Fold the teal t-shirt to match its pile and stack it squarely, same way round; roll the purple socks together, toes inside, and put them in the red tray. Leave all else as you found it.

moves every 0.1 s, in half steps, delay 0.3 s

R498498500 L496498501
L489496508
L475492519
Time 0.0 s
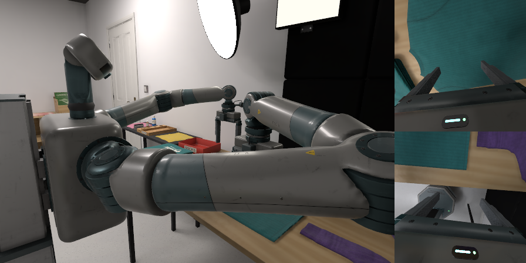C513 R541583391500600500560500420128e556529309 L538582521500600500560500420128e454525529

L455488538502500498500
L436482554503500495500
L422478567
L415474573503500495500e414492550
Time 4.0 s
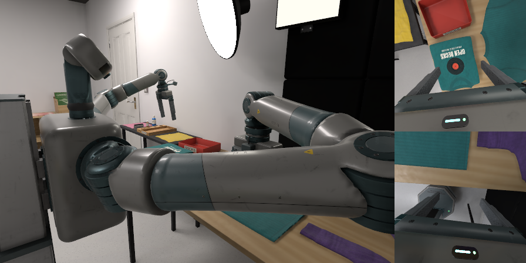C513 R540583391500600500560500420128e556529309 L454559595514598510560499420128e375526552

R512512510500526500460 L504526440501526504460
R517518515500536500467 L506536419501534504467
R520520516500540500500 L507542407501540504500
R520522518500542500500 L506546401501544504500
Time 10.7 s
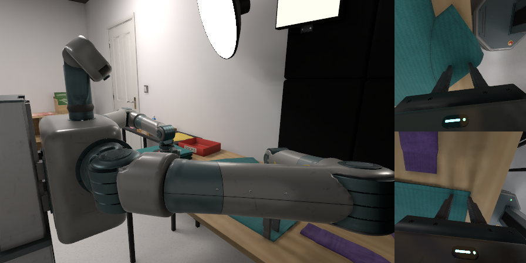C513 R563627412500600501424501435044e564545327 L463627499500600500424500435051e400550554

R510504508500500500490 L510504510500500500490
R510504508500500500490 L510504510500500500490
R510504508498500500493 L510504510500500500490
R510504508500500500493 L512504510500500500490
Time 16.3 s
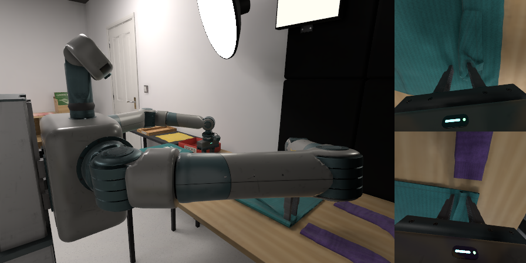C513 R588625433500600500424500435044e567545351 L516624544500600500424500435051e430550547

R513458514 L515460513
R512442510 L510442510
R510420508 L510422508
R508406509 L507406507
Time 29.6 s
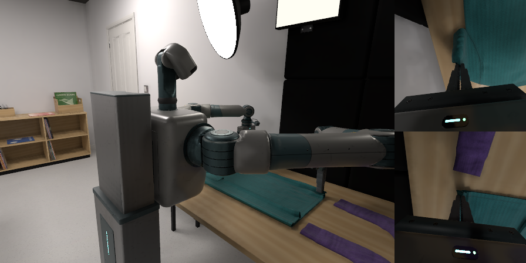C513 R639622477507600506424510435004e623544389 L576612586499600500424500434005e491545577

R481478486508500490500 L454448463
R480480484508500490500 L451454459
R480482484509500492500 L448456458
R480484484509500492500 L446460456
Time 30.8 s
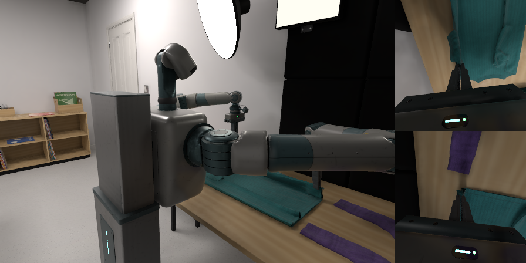C513 R631614470522596519427529438004e621541373 L554590566500600500424500435005e471532584

R478500482506500491500 L443506452
R478502482506500491500 L443512452
R480504482506500491500 L443516452
R480506484508500490500 L446522454
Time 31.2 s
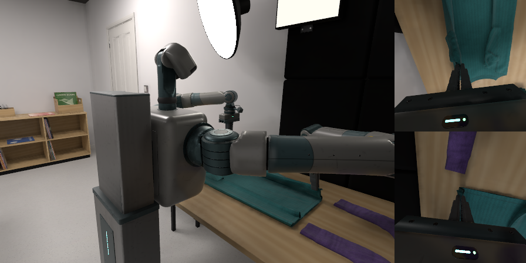C513 R628614467526594523429535439004e620542367 L545590559500600500424500434005e465532586

R480508484508500490500 L446526456e476508505
R480510484508500490500 L448530458
R481512486509500492500 L451534459
R481512486509500492500 L451540461
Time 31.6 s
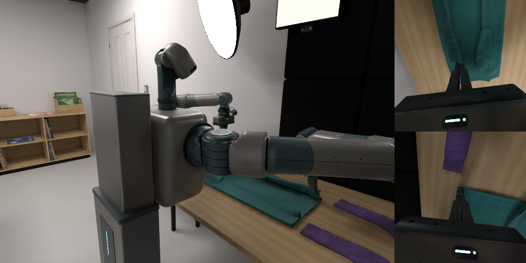C513 R625614464531591527431541441004e619544363 L536592551500600500425500434005e460534588

R481514486509500492500 L453544461
R483516487508500490500e495512487 L456546464
R483516489508500490500 L458548466
R485518489508500490500 L463552469
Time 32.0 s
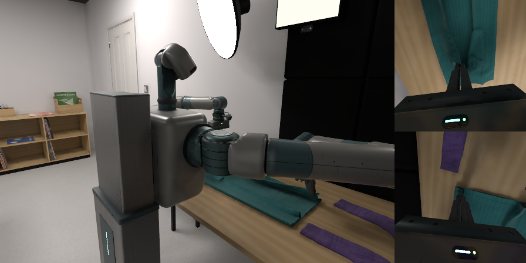C513 R622617462536588531433547443004e618546359 L528598545500600500425500434005e456535588

R485518489508500490500 L465554470
R487520488506500491500 L468556472
R488520490506500491500 L470558473
R488520492509500492500 L473560477
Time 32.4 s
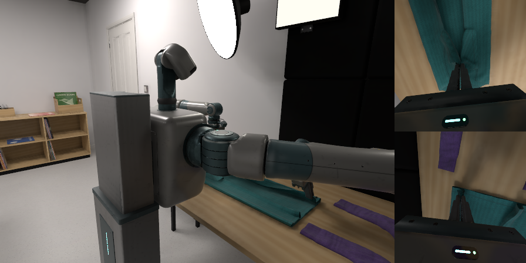C513 R619619460540585535436553445004e617549357 L521606539499600500425500434005e453540589

R491518494509500492500 L476558482
R493514495 L483542487
R495506497503500495500
hold
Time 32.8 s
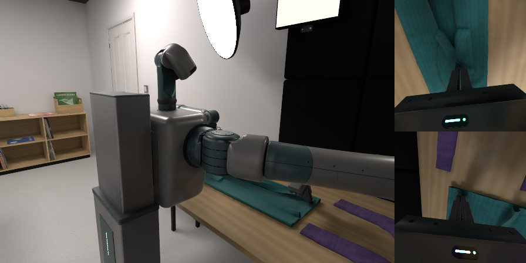C513 R618623458544581538438558447004e617552355 L517616535499600500424499434005e453546590

hold
hold
hold
R498498500500500500526 L498498500500500500540
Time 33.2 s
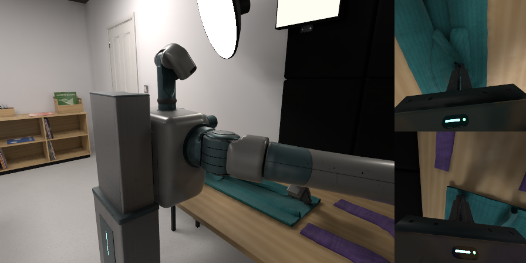C513 R617625458546579540440561449004e616554354 L515621533499600500424499434005e452549590

L496500499500502498540e498494500
R495502495 L493498495502502498527
R495500495 L490496492
R492490491 L487490488
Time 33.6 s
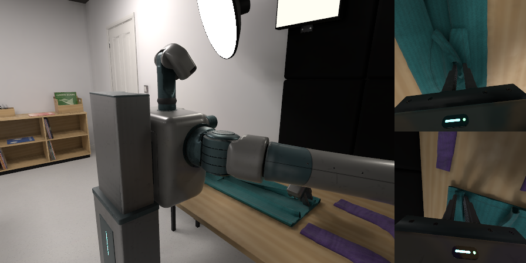C513 R617623458547578541440562449029e616554354 L515621533499600500424499435034e452549590

R487474488 L485482487
R483460487 L485470487
R486462491 L486454491
R491476494 L488442492
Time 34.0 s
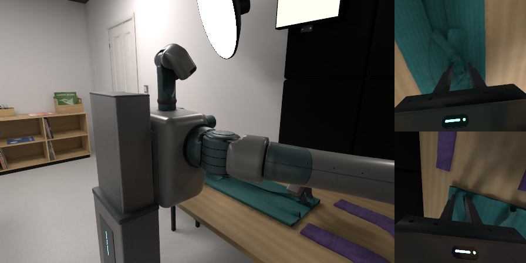C513 R616623457547579540440562449030e616554353 L513621532500600500424500435046e452548590

L493452495
hold
hold
L500496500
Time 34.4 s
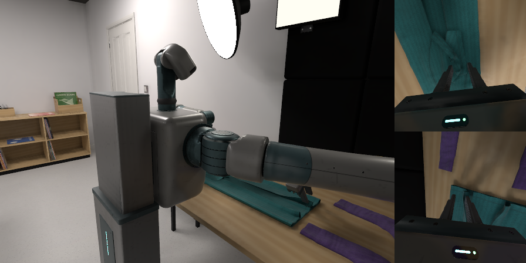C513 R615618456547579540440561449030e615552352 L511613531500600500424501435046e451544590

hold
hold
hold
hold
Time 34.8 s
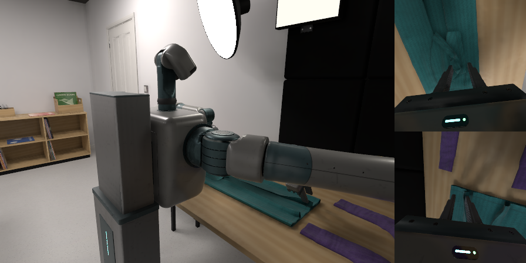C513 R615618456547579540440561449030e615552352 L511611530500600500424500435046e451542590

R499494506496492501516 L510498488500492500500
R500492512492484502500 L523494473500484500500
R502486522488474500500e507476513 L542492455500472500500
R504484530484466501500 L557488439500464500500
R505482534480460502500 L565486429500458500500
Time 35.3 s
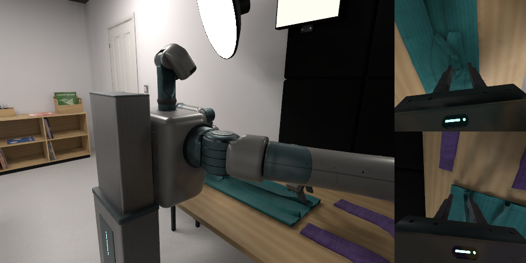C513 R615618456546579540441561447046e615551352 L512611530500600500425500434046e452542590

R503480536480456502500 L570486424500456500500
R503478536480456502500 L570486422500454498500
R503478536480456502500 L572486422500454498500e611480453
R503478534478456502500 L570486422498454498500
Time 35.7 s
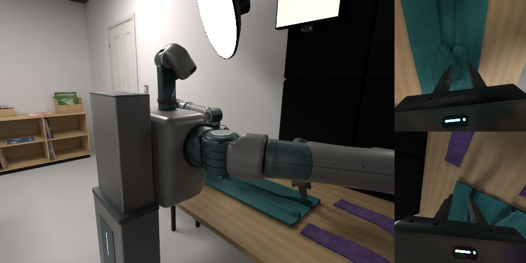C513 R616616461537584540452554431046e616547354 L522609520500600500440500420046e467540587

R503478534478454501500 L570486424498454498500
R503478534480454500500e512468547 L570486424498454498500
R503478534480456500500e511464553 L572486424500454498500
R503478534480456502500 L572486424500454500500
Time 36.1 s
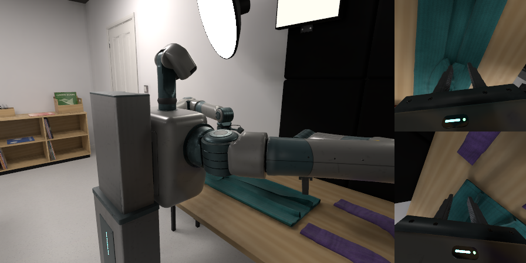C513 R617613467526589538471544415046e618542359 L534607508500600500463500407046e485537579

R503478534480456502500 L570486424500454500500
R503476534480456502500 L570486424500454498500
R503478534478454502500 L570486422500454498500
R503476534478454501500 L570486422500454498500
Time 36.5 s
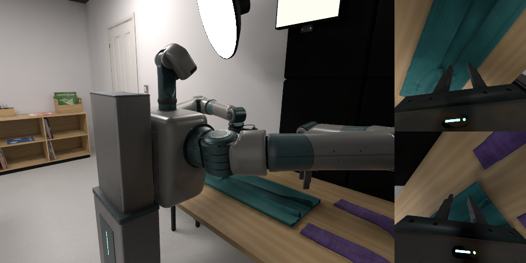C513 R618609472517593532493534406046e620537366 L546605495499600500488500401046e501535569

R505478534478456501500 L570484424500454498500
R505478534480456500500 L570486424500454498500
R504478532480456502500 L570486424500454498500e560486422
R504476532480456502500 L570486424500454498500e557486419
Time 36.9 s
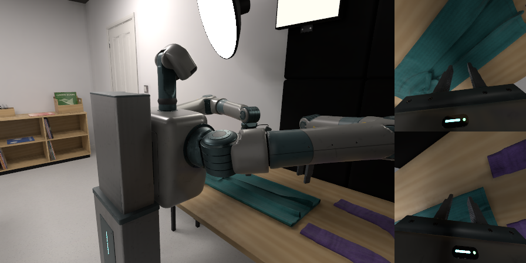C513 R619606478508597524517522404046e621533376 L558603483499600500514500401046e514532558

R504476532480456502500 L570486424500454498500e552484418
R506478531480456500500 L570486424498454498500
R506478529480456500500 L569484427498456498500
R505480525482462500500 L558486435500462498500
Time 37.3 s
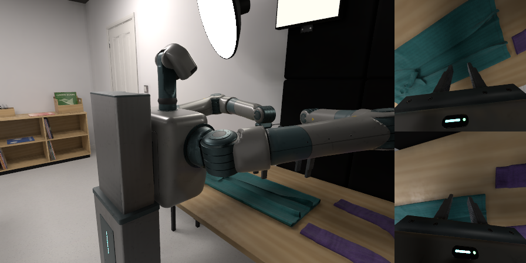C513 R620603483502599514541512409046e622530388 L570601471499600500539501408046e525530544

R504484522486470501500 L546490448500470498500
R501488514 L528494468500480498500
hold
R498496502498496498500
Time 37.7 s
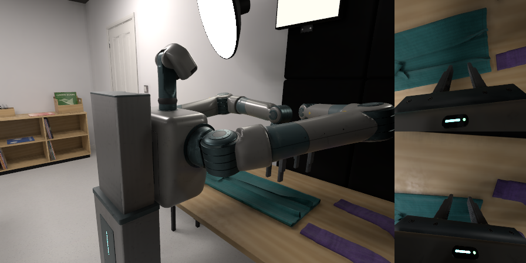C513 R621600488500600503561502421046e621527400 L581599459499600500560500420046e532528531

hold
hold
R498498498500500500500
B497497500
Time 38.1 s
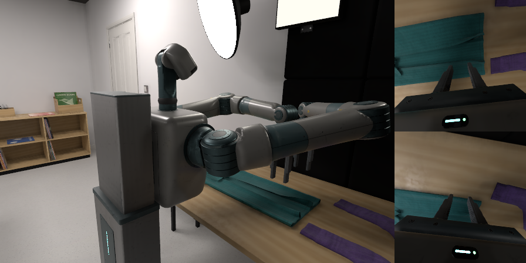C513 R622599489499600500565500424046e621527404 L584599456500600500565500424046e535528526

B489487500
B480475500
B473466500
L498496490 B470462499
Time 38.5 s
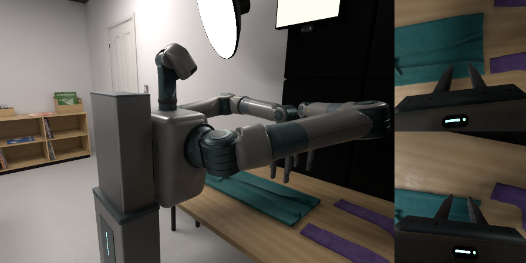C513 R622599488499600500565500424046e621527403 L584599456500600499565499424046e535528525

B473466499
B480475500
B491489500
hold
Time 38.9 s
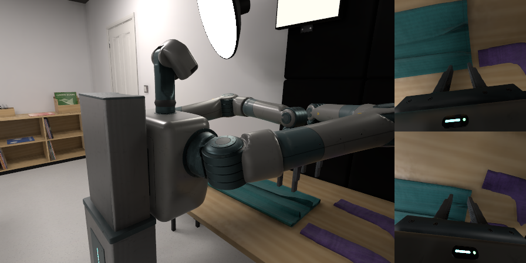C513 R622599467500600500565500424046e621526386 L584599435500600500565500424046e535528508

hold
hold
hold
R498494492
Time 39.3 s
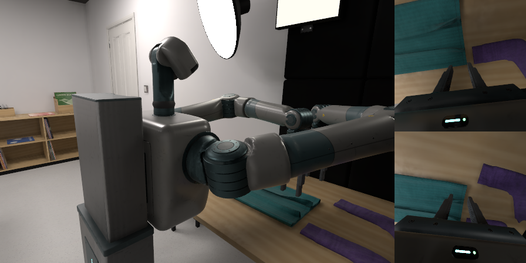C513 R622599463499600500565500424046e621527378 L584599431500600500565500424046e535528500

hold
hold
hold
hold
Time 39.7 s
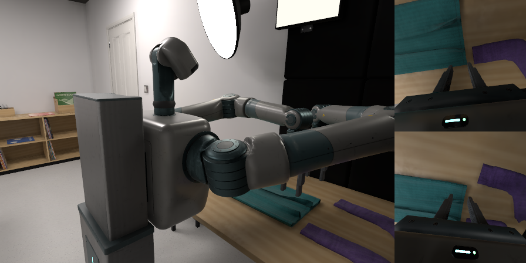C513 R623599462499600500565500424046e621527377 L585599430500600500565500424046e536528500

hold
R496510499 L498510498
R496526499 L496526499
R496548499 L496548499
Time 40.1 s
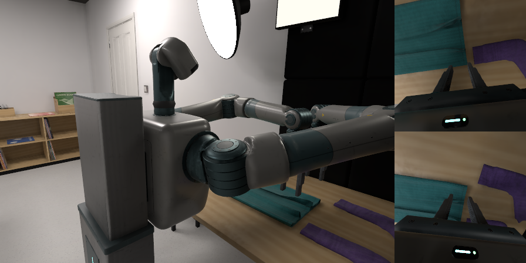C513 R623599463499600500565500424046e621527378 L585599430500600500565500424046e536528500

R496564499 L495564497
R493574497 L495574497
R493576497 L493578495
R491566498 L495566495
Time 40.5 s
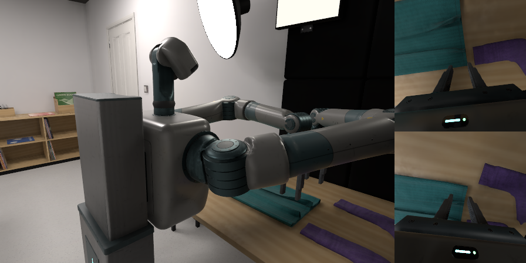C513 R622604463499600500565500424046e622529378 L584604430500600499565500424046e536530500

R494550499502500498500 L495552497502500500500
R494530499 L498532498
L496516499
hold
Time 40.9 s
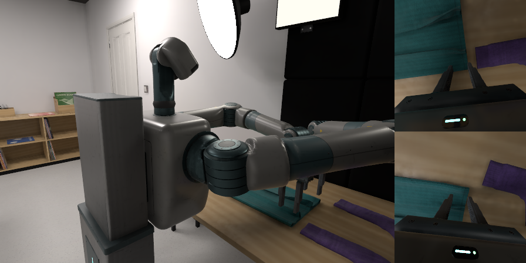C513 R622616462499600500565500424046e623535378 L584616429500600500565500424046e537538500

hold
R498498500
hold
hold
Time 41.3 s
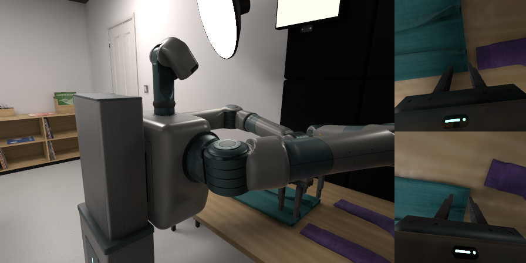C513 R621619462500600500565500424046e623537378 L584619429500600500565500424046e538540499

hold
R498496502
hold
L498498502
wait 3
R494512501 L496510501
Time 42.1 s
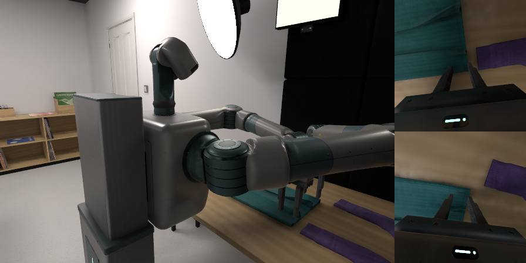C513 R622619462500600500565500424046e623537378 L584619429500600500565500424046e538540499

R494524501498500500500e500512510 L496524501
R493536504e499514516 L494534501498500500500
R495536503 L494536501
R495528503 L494526501e499516504
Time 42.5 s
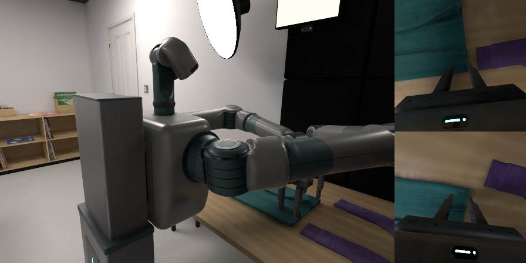C513 R621620462500600500565500424046e623537378 L584620430500600500565500424046e538540500

hold
hold
hold
hold
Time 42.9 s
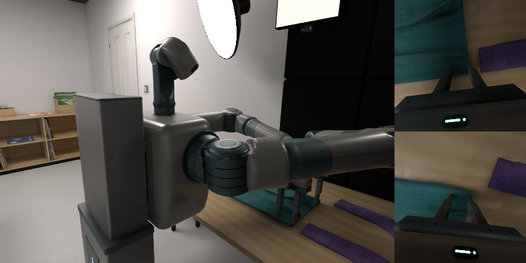C513 R621625463500600499565500424046e623539380 L583625430500600500565500424046e538544500

hold
R496500499 L498500500
R496502499 L498502500
R498504498 L498504500
R498506500 L498504500
R498506500 L498506500
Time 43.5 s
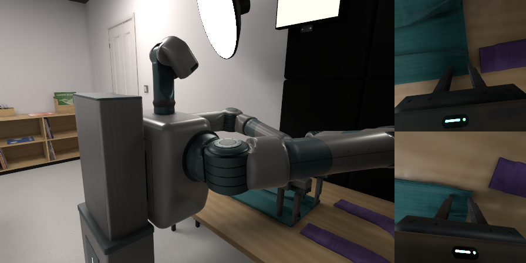C513 R621626463500600500565500424046e623539380 L583626430500600500565500424046e538544500

hold
L496504501
hold
hold
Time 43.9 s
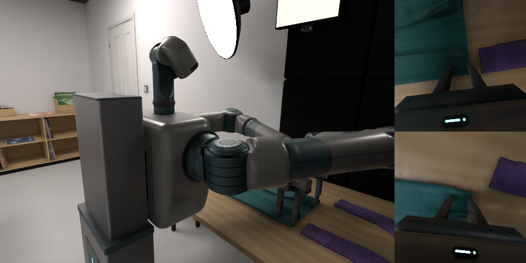C513 R621627463500600500565500424046e623540380 L583626430500600500565500424046e538544500

R498502498500500500490 L498502500500500500490
R496502501500500500490 L495502503500500500490
R493504506500500500490 L493502506500500500490
R489504508500500502490 L489504508500500500490
R488504511500500502490 L488504511500500500490
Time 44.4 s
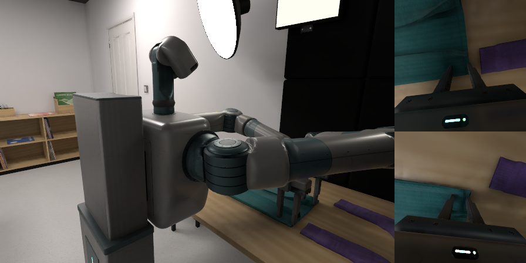C513 R621627463500600500565500424036e623540381 L583627430500600500565500424036e538545500

R488504511500500500490 L488504511500500500490
R488504511500500500491 L488504513500500500490
R488504511500500500492 L488504513500500500491
R488504511 L488504513500500502492
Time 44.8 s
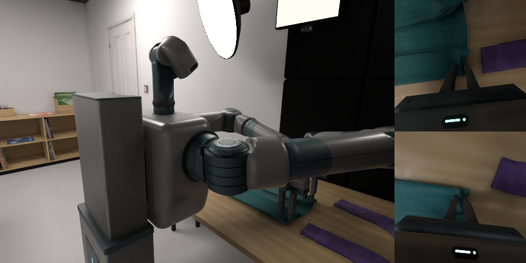C513 R620627464500600500565500424017e623540381 L582627431500600499565499424018e537545501

R489504508500500500495 L490504510500500502495
R491504506500500500495 L491504506500500502495
hold
hold
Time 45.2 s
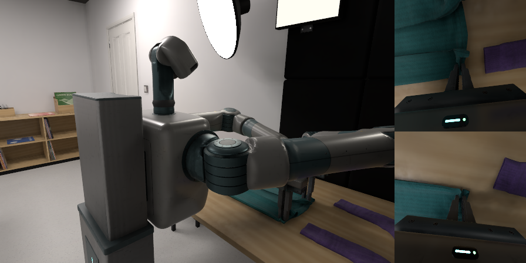C513 R618627466500600500565500424009e623540383 L581627432500600499565499424008e536544503

R496504501
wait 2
R495496503500500502500 L495496503502500500500
R491484506 L491486506
R486468511 L486468513502502500500
R483450518 L483450518
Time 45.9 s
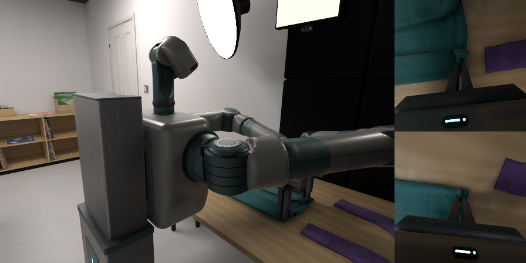C513 R618627466500600500565499424007e623540384 L581627433500600499565499424008e536544504

R478432523 L478434523
R473422528 L473424526
R468416533 L468418533
R465414540 L465414538
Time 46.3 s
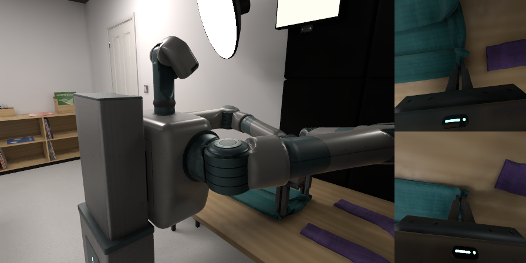C513 R616622468500600500565500424007e622538385 L579622435500600500565500424008e535542506

R462414543 L462414543
R460414545 L460414545
R458420545 L458420545
R458426545e476458550 L458426545
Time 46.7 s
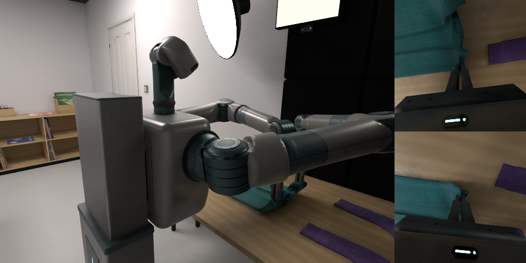C513 R612609474500600500565500424007e621532389 L574609440501600500565500424008e531534512

R460436543 L460436543e459460539
R463446540 L463448540
R468460533 L468462533
R477474525 L474476524
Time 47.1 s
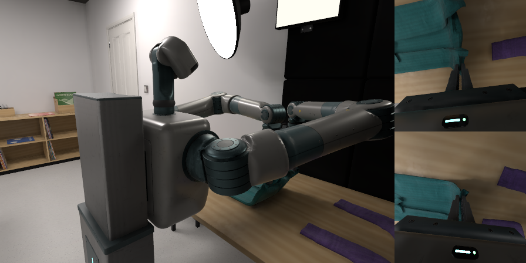C513 R605596481500600500565500424007e618525396 L568596448501600500565500424008e524526519

R485486515 L485486515
hold
hold
hold
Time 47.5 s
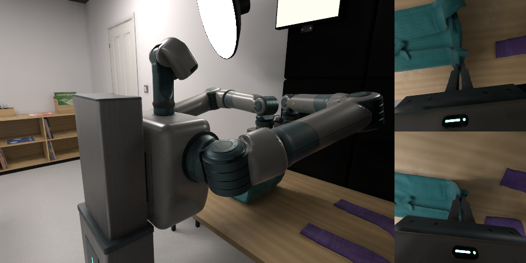C513 R601590486500600500565500424007e614521402 L563590453500600500565500424008e519521524

hold
B500504500
B500513500
L494498501500500500500 B500524500
B500535500
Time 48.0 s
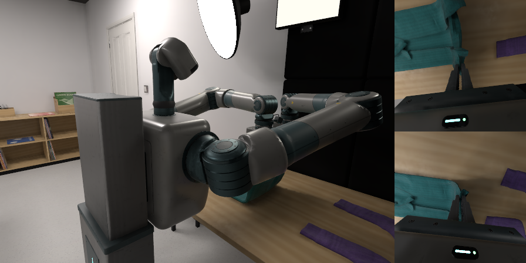C513 R600590487499600500565500424007e614520403 L563590453500600500565500424008e518521525

L493498506 B500544501
B500551500
B500557500
B500562500
